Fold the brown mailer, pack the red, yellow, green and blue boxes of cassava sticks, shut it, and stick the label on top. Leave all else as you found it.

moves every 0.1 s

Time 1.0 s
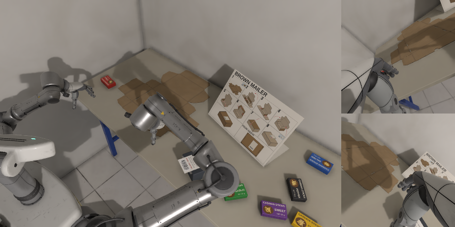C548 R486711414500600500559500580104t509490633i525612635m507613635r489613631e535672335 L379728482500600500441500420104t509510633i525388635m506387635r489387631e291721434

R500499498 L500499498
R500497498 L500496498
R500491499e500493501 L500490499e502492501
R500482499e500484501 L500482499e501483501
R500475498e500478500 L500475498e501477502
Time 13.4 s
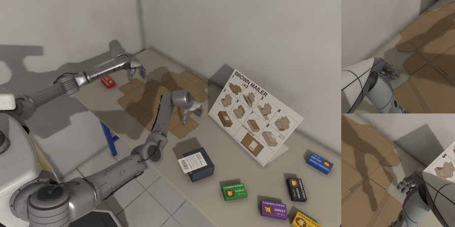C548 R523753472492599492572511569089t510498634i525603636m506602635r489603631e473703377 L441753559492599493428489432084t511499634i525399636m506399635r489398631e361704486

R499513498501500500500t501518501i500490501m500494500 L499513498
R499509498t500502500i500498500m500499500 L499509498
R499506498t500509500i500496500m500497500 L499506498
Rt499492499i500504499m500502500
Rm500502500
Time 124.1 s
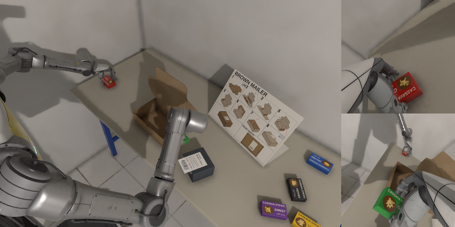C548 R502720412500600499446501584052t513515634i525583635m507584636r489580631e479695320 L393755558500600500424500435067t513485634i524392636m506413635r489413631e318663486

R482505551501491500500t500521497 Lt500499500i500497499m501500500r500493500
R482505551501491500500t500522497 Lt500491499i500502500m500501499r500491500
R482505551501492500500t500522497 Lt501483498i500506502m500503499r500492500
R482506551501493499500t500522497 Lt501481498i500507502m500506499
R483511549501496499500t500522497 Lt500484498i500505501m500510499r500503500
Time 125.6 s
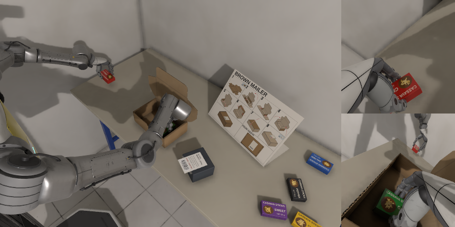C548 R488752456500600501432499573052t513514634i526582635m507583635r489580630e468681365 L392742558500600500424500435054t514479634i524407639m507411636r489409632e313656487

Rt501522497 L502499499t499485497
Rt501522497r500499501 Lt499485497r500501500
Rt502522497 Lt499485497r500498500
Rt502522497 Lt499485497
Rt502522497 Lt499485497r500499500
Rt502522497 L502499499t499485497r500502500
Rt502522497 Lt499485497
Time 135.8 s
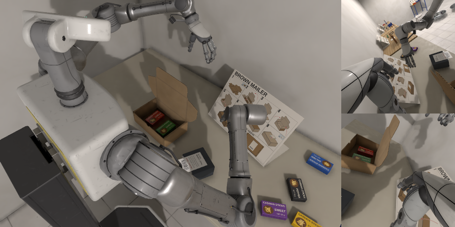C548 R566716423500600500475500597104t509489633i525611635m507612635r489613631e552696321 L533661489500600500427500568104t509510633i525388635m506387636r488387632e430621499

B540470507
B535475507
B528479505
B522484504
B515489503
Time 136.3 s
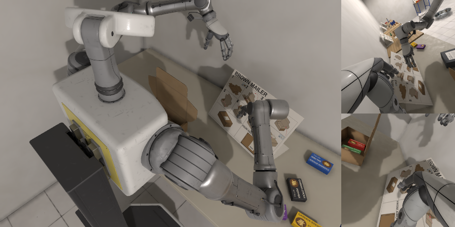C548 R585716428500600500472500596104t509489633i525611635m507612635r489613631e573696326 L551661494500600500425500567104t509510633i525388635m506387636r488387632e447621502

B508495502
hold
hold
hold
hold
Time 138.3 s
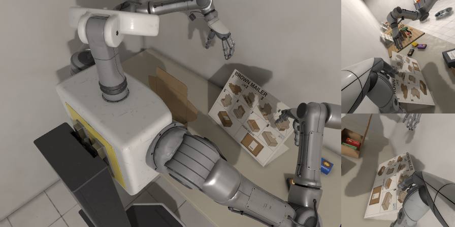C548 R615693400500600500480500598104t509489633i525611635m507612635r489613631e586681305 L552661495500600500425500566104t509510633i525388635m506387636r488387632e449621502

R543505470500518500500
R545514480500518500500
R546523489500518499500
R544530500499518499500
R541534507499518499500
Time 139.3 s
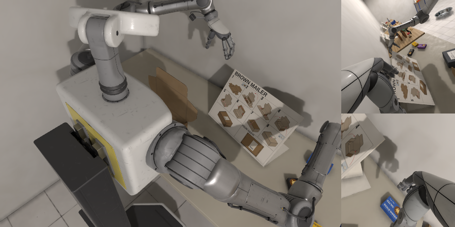C548 R662721395498600500547501588104t509489633i525611635m507612635r489613631e586685317 L552661495500600500425500566104t509510633i525388635m506387636r488387632e449621502

R534535514500517498500
R531531513500516498500
R525526512499513497500
R513514508499508497500
R503504504
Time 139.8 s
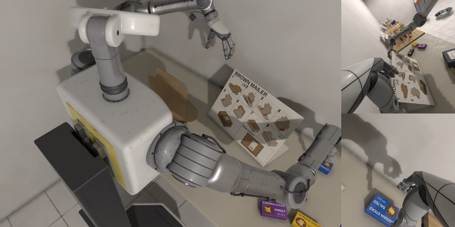C548 R676736400498600500567501574104t509489633i525611635m507612635r489613631e587683334 L552661495500600500425500566104t509510633i525388635m506387636r488387632e449621502

hold
hold
hold
hold
R497508502t501506501i500499500m500497500r500497500
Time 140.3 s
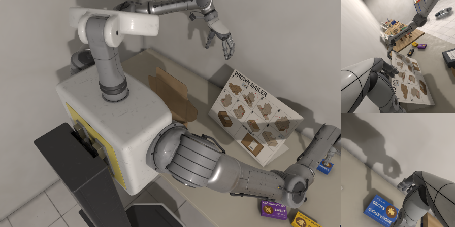C548 R677737400500600499568500574104t509489633i525611635m507612635r489613631e587683334 L552661495500600500425500566104t509510633i525388635m506387636r488387632e449621502

R495516504t501507501i500497500m500495500r500495500
R494520504t501507501i500498500m500495500
R495520503t501504500i500501499m500495500r500495500
R496519502t501504500i500504498m500495500r500495500
R497516501m500495500r500495500
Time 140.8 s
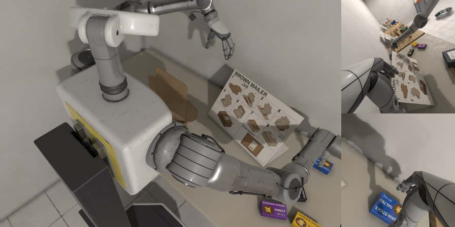C548 R675747402500600499568500574089t510499634i524603637m507605635r489606631e585685338 L552661495500600500425500566104t509510633i525388635m506387636r488387632e449621502

R497515500t501504500i501509498m500495500r500495500
R498514500t501504500m500495500r500495500
R498512500t501504500m500495500r500495500
R498510500t501504500m500495500r500495500
R498506499t501504500i500503499m500495500r500495500
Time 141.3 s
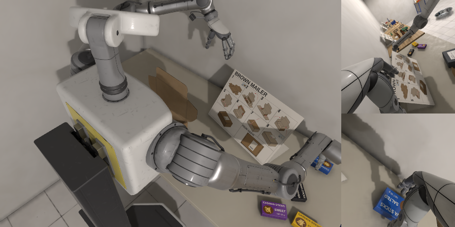C548 R675754402500600499568500574084t511504634i525609636m507598635r489599631e584684341 L552661495500600500425500566104t509510633i525388635m506387636r488387632e449621502

Rt501504500m500495500r500495500
Rt501504500m500495500r500495500
Rt501504500m500495500r500495500
Rt501504500m500495500r500495500
Rt501504500m500495500r500495500
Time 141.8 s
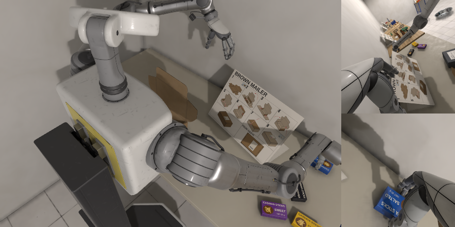C548 R675755402500600499568500574074t512510634i525610636m507591635r489591631e584684342 L552661495500600500425500566104t509510633i525388635m506387636r488387632e449621502

Rt501504500m500495500r500495500
Rt501504500m500495500r500495500
Rm500495500r500495500
Rt500502500i500501500m500499500r500508500
Rt500510499i500496501m500498499
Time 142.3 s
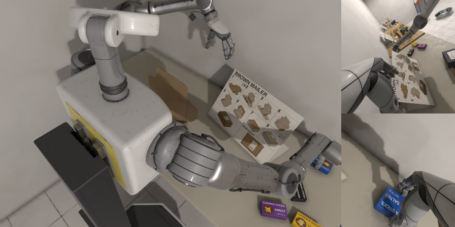C548 R675755402500600499568500574068t512513634i525610636m506585636r489585631e584684342 L552661495500600500425500566104t509510633i525388635m506387636r488387632e449621502

Rt501518498i499491502m500496499
Rt501519497i499490502m500494498
Rt501517498i499491502m500489498r500497500
Rt500514498i500494501m500486498r500497500
R498497499t500513498
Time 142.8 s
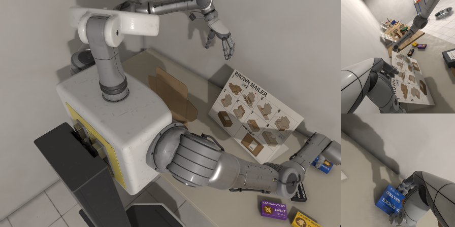C548 R675755402500600499568500574057t514520634i524598638m507589636r489591631e584684342 L552661495500600500425500566104t509510633i525388635m506387636r488387632e449621502

R498489499t500513498m500485497r500497500
R498479499t500514498
R498469500t500514498r500497500
R498466499t500515498m500484497
R498477499t500515497i500499499r500499500
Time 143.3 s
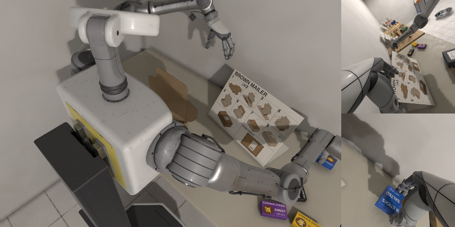C548 R675745402501600499568500574056t514520634i524597638m507588636r489589631e585685337 L552661495500600500425500566104t509510633i525388635m506387636r488387632e449621502

R498491499t499516497
Rt499516497
Rt499516497
Rt499516497
Rt499516497
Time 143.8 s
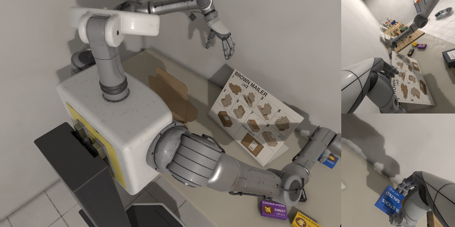C548 R675743402500600499568500574056t513520634i524595637m507588636r489589631e585685336 L552661495500600500425500566104t509510633i525388635m506387636r488387632e449621502

R498497499t499516497 L498499499
R497497499t499516497
Rt499516497
Rt499516497
R499498500t499516497
Rt499516497
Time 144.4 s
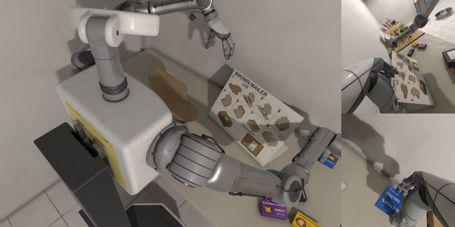C548 R675743402500600499568500574056t513520634i524595637m507588636r489589631e585685336 L552661495500600500425500566104t509510633i525388635m506387636r488387632e449621502

R495490498t498516497
R488475495t498516497
R478466490501497500500t498516497
R466467485501491501500t498516497
R458471481500487501500t498516497
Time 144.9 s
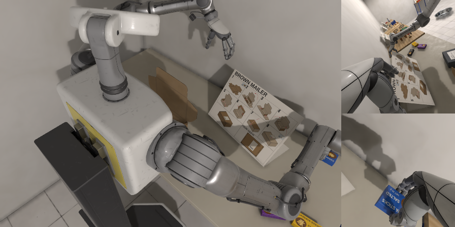C548 R667731399501600500564499577056t513520634i524596637m507588636r489589631e582689324 L552661495500600500425500566104t509510633i525388635m506387636r488387632e449621502

R455474481500484501500t498516497
R454476482500483501500t498516497
R453478484499483501500t498516497
R452478487499483502500t498516497e493502474
R451478491500483502500t498516497e494501479
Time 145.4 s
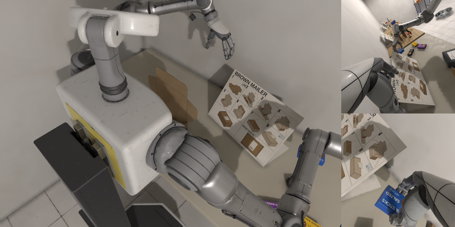C548 R644719390502600500539499592056t513520634i524596637m507588636r489589631e577692305 L552661495500600500425500566104t509510633i525388635m506387636r488387632e449621502

R449478496500483502500t497516497
R449479500500484502500t497516497
R449480505500484502500t497516497
R449481509500483501500t497516497
R449482512499483501500t497516497
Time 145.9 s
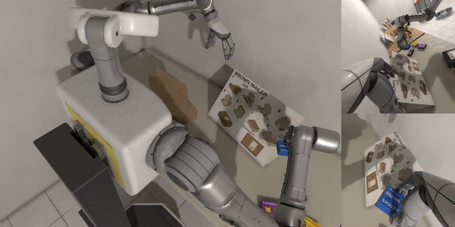C548 R618709391502600500511499599056t513520634i524596637m507588636r489589631e575692297 L552661495500600500425500566104t509510633i525388635m506387636r488387632e449621502

R450484515499483501500t497516497
R450487519500483502500t497516497e504501515
R452491523500483502500t497516497e503504522
R455499529500483501500t497516497
R461506536500484501500t497515497
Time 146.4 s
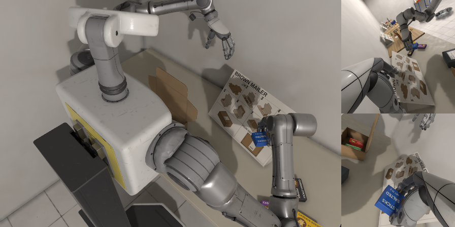C548 R593704402501600500481500598056t513520634i524596637m507588636r489589631e576692304 L552661495500600500425500566104t509510633i525388635m506387636r488387632e449621502

R468513539500487501500t497515497
R476518541t496516497m500485496
R482520538t496516497
R484519534t497517497i500499500m499484496r500497500
R488514524t496517496e491510523
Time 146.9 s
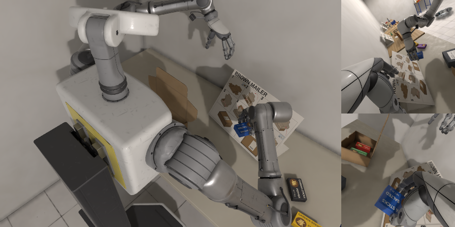C548 R582713422500600499470501595056t513519634i524595637m507587636r489589632e575696321 L552661495500600500425500566104t509510633i525388635m506387636r488387632e449621502

R494506511t496517496
Rt496517496m500484496r501500500
Rt496517497
Rt496517497
Rt496517497r500498500
